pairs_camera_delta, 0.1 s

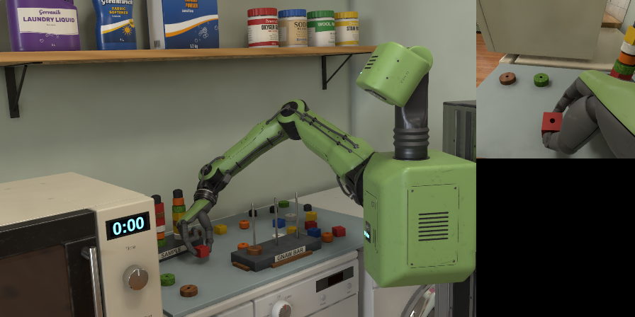R -98 238 1372, 29 91 -30, -87 12 -47, 14, tips 16 26 124, 16 66 125, 7 44 67, -10 41 59. Base. Camera 508, -5 -98 -17

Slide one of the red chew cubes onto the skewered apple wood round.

position x=+2 y=-35 z=-23 rotation rx=-0.5 ry=-4.9 rz=-0.9 grip=-13 thumb thumb_x=+1 thumb_y=+16 thumb_z=-4 index index_x=+1 index_y=-15 index_z=-5 middle middle_x=+0 middle_y=+0 middle_z=-2 ring ring_x=+0 ring_y=+1 ring_z=-2 | base forward=+0 left=+0 turn_left=+0.0
